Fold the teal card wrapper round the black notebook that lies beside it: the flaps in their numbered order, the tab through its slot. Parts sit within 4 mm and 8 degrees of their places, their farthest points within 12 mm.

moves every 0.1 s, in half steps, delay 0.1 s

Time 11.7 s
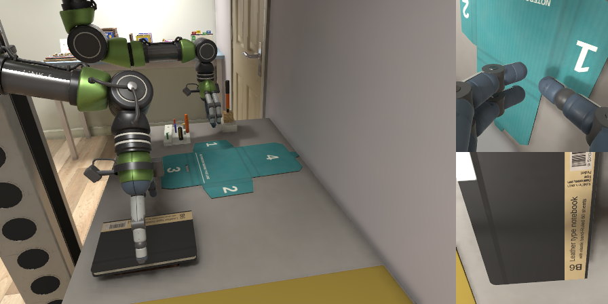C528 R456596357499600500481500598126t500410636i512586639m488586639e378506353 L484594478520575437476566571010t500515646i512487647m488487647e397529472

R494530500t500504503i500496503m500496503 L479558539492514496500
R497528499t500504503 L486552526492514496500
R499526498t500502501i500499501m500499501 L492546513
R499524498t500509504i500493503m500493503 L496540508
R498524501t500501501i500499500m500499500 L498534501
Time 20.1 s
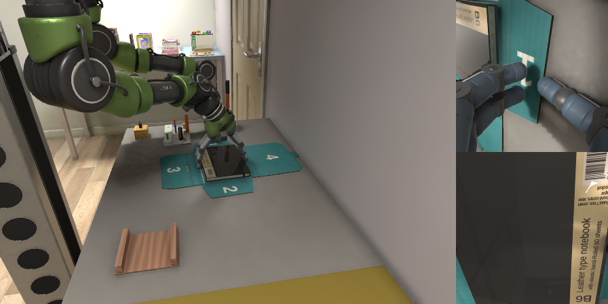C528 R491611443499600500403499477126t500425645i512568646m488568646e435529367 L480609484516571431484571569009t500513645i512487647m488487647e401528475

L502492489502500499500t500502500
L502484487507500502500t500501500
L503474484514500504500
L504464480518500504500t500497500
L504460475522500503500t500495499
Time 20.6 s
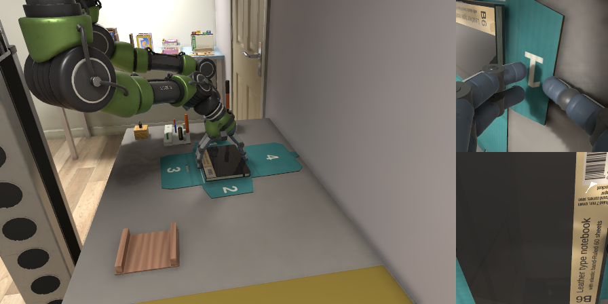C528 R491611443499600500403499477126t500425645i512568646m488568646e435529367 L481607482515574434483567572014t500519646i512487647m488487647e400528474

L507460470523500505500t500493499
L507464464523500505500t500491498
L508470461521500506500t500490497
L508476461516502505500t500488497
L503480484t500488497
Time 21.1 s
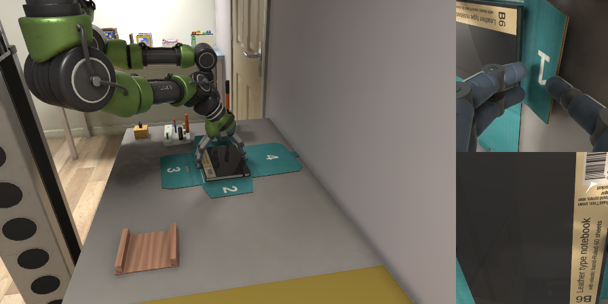C528 R491611443499600500403499477126t500425645i512568646m488568646e435529367 L482599478512585449481552583016t500520647i512487647m488487647e396529472

L496486512500500500500t500490497
L490500539488500496500t500499500
L486518553477500495500t500504501
L488540551470500493500t500506502
L491554541470500491500t500504501
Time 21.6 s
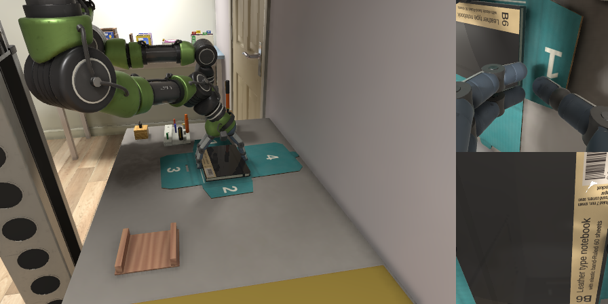C528 R491611443499600500403499477126t500425645i512568646m488568646e435529367 L481598480512584448482554582006t500510645i512487647m488487647e396529472

L494558525472500493500
L496552512475500494500
L499532503
L500516500
hold
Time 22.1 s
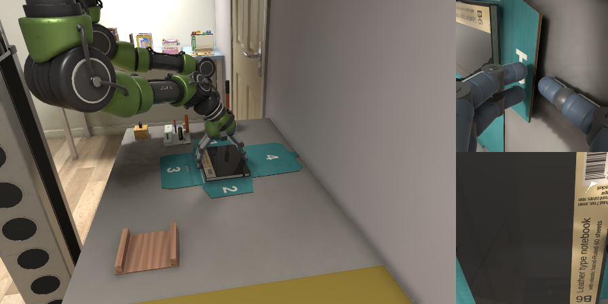C528 R491611443499600500403499477126t500425645i512569646m488568646e435529367 L480608485515571431485570570010t500514646i512487647m488487647e401528475

hold
L500498500500500500500
L499500498
L502502482
L505504466500498500500
L510500454
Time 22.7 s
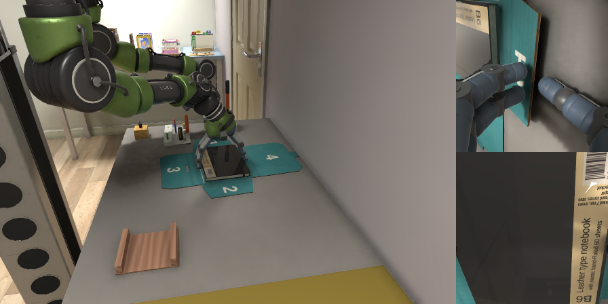C528 R491611443499600500403499477126t500425645i512569646m488568646e435529367 L481609484515571431485571569010t500514646i512487647m488487647e401528475

L510492454
L507480464
L504468473
L500460477498498501500
L496458470498494501500
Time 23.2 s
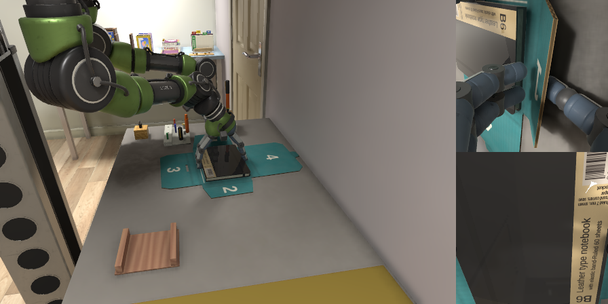C528 R491611443499600500403499477126t500425645i512569646m488568646e435529367 L482605476516571432484570569012t500516646i512487647m488487647e399529473

L493460462498492501500t500497499
L491466455500492500500t500495498
L494474451499492498500
L493484449499492498500t500495498
L494492451497492499500t500495499
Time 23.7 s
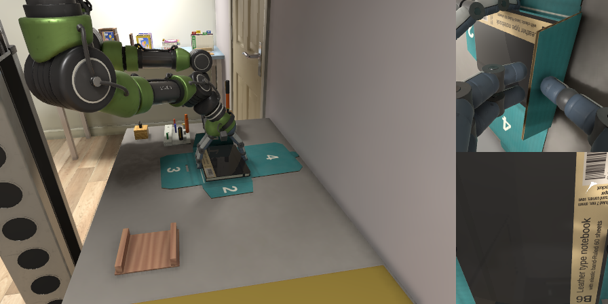C528 R491611443499600500403499477126t500425645i512569646m488568646e435529367 L481598468520571433480570568012t500516646i512487647m488487647e393529471

L493500454498492501500
L493510460
L491520467
L489526474
L489528480t500501500
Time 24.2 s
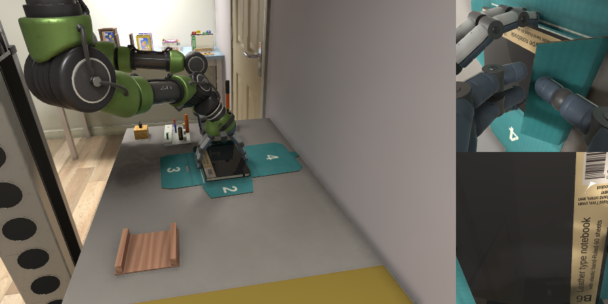C528 R491611443499600500403499477126t500425645i512569646m488569646e435529367 L480599459523571433477571567006t500511644i512487647m488487647e388529470

L492528488
L494526494t500504501
L496524499t500505502
L497524503t500506503
L499518504t500507503
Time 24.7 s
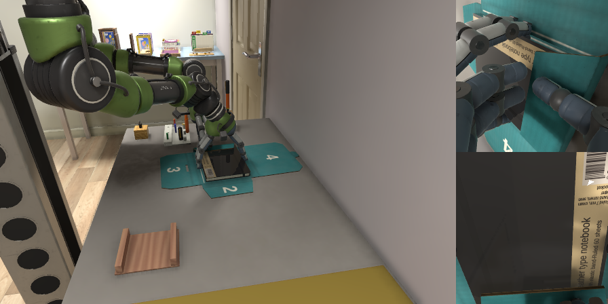C528 R491611443500600500403500477126t500425645i512569646m488569646e435529367 L478604457523571433477571567005t500509643i512487647m488487647e388529470

L499512504t500508503
Lt500510503
Lt500512504
Lt500514504
Rt500525507i500480504m500480504 Lt500515505
R496512495t500508503i500493502m500493502 L501506502t500517505
R496506495t500499500i500501500m500501500 L501508502t500518505
R496502495t500498500i500502500m500502500 L500510500t500519505
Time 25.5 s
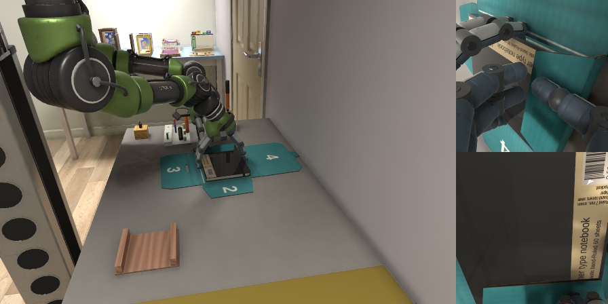C528 R491611443500600500403500477126t500424644i512569646m488569646e435529367 L478606457523570433477571567004t500508643i512487647m488487647e388529470

R497498497t500498499i500504500m500504500 Lt500520505
R497480497t500498499i500505500m500505500 L500510500t500521506
R497460499500502500500t500498498i500508498m500508498 L500512500t500522506
R501450502503512508500i500505499m500505499 L502514499t500523506
R503452503503522516500t500502501i500502499m500502499 L501514497t500524506
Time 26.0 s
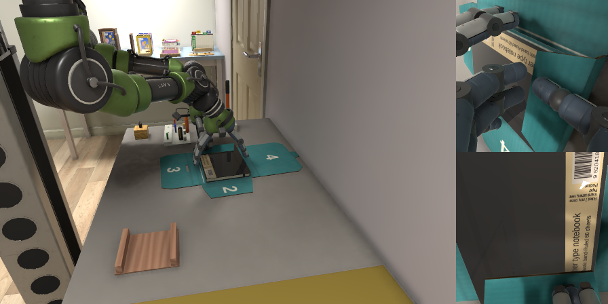C528 R490607443500600500402500478126t500420642i512576645m488576645e434529366 L478606457523570433477571567005t500509643i512487647m488487647e388529470

R506458500506532523500 Lt500525506
R511462496505534526500 Lt500526506
R514464487505536528500 Lt500527506
R518464479505534526500 Lt500528507
R519466470505534526500 Lt500529507
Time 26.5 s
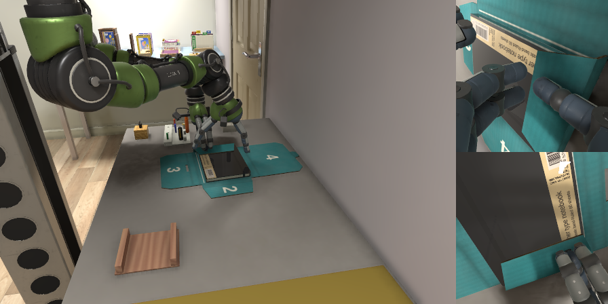C528 R492598442483598506401483501126t500422644i512577645m488577645e435529368 L478606457523571433477571567005t500510643i512487647m488487647e388529470

R521468468505534526500 Lt500530507
R524470464505536526500 Lt500531506
R525472462505536526500 Lt500532506
R524474460505534526500 Lt500532506
R524478460505534526500 L500518500t500533506
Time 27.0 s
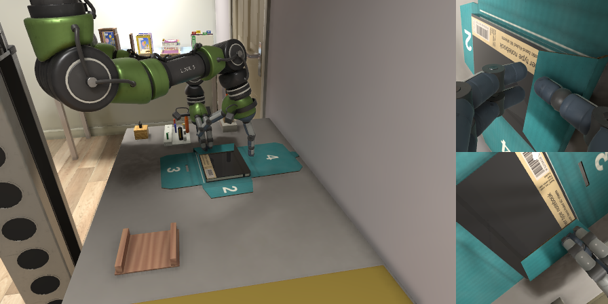C528 R496591434468593517410464525126t500422644i512577645m488577645e436529370 L478605457523571433477571567006t500511644i512487647m488487647e388529470

R522480461505534526500 Lt500534506
R523482463505536526500
R520484466505534526500 Lt500535506
R519488468505534526500 Lt500536506
R516490471510534524500
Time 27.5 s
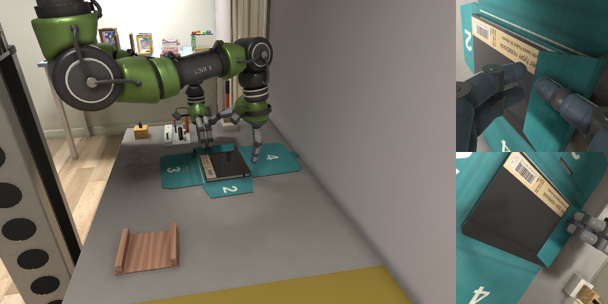C528 R500586426457585531428447545126t500422644i512577645m488577645e438529371 L478605457523571433477571567006t500511644i512487647m488487647e388529470

R513494470515532520500
R511496469518532517500
R508498468520532516500
R508500468520532516500
R508502468520532516500
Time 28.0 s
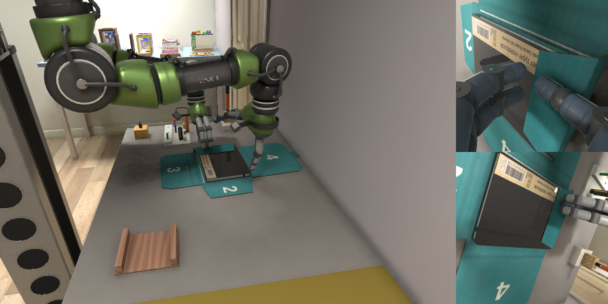C528 R502585420455573552449432552126t500422644i512577645m488577645e438529370 L479605457523571433477571567007t500511644i512487647m488487647e388529470

R506504468520532516500
R504508469520532516500
R504510469522532514500
R504512467522532514500
R502514468520532514500
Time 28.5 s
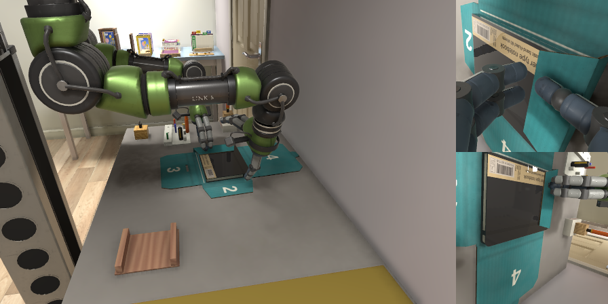C528 R503585413463558573470418550126t500422644i512577645m488577645e435529369 L479605457523571433477571567007t500511644i512487647m488487647e388529470

R498516469520530514500
R499512479514522510500
hold
hold
hold
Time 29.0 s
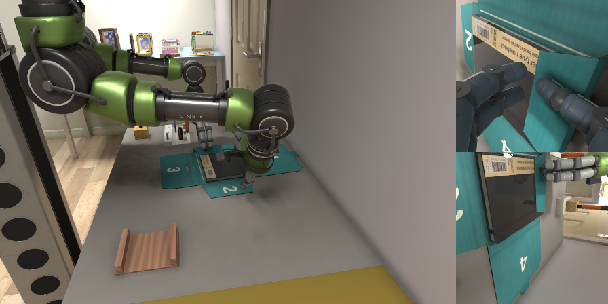C528 R503587408472546584485411544126t500422644i512577645m488577645e432529370 L479605457523571433477571567007t500511645i512487647m488487647e388529470

hold
hold
R503502503
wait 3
R506506492510504505500t500503502i500497502m500496502
R509512482522506509500t500511502i500489502m500489502
R511518475533510510500t500512501i500488501m500489501
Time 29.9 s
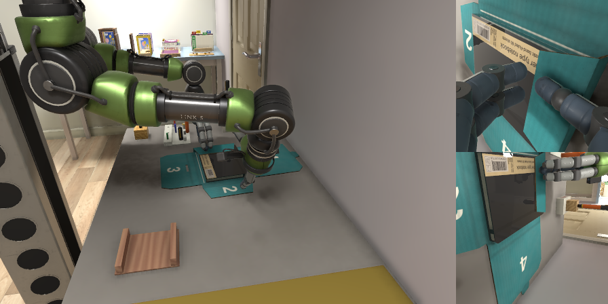C528 R503588408472545585485411543126t500422644i512577645m488576645e432529370 L479605457523571433477571567007t500511645i512487647m488487647e388529470

R511520475536510511500t500505500i500494500m500494500
R509522476535512509500t500504500i500496500m500496500
R507522478533510510500t500505501i500496501m500496501
R506526487522508507500t500503500i500498500m500498500
R502530495t500504501i500497501m500497501 Lt500536505
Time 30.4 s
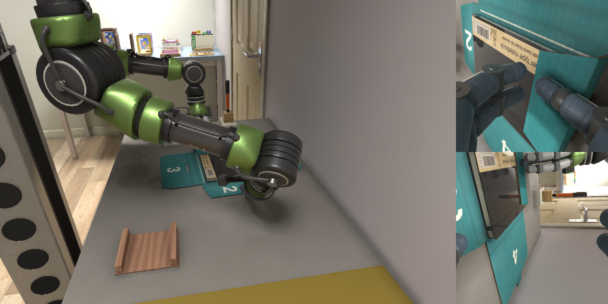C528 R505591403476520595495402520113t500434646i512564647m488564647e440529369 L479605457523571433477571567007t500511645i512487647m488487647e388529470

R501530504t500499499i500501499m500501499
R498526507500500500500
R499518515
R496508520t500499500
R498500520
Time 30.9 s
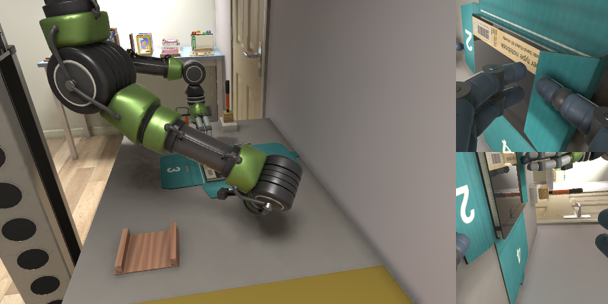C528 R505596403477515596497401515111t500435645i512564646m488564646e444529368 L479605456523571433477571567007t500512645i512487647m488487647e388529470

R497494516496500499500
R496484520493500498500
R494474525489500498500
R492464532484500497500
R490460537480500496500t500505501
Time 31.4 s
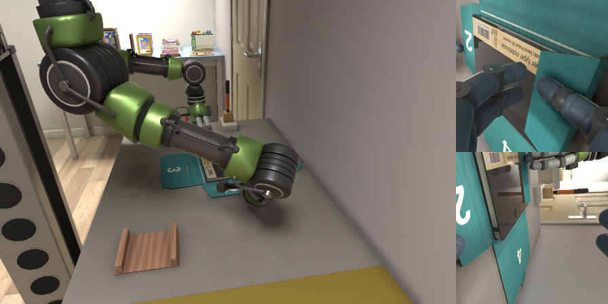C528 R505594406478521595495402520116t500431644i512564646m488564646e440529369 L479605457523571433477571567008t500512645i512487647m488487647e388529470

R489460542480500496500t500507502
R486464547480500496500t500509503
R486470551482500498500t500510503
R486476547485500499500t500511503
R493482522t500511503
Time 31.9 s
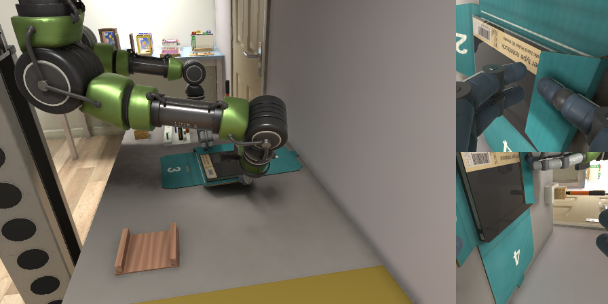C528 R504587412480539590491408538117t500430644i512564646m488564646e430529370 L479605457523571433477571567008t500513645i512487647m488487647e388529470

R501486489503500503500t500509503
R513500458514500504500t500499500
R522520442523500507500t500496499
R541542446530500507500t500495498
R560554458532500508500t500497499
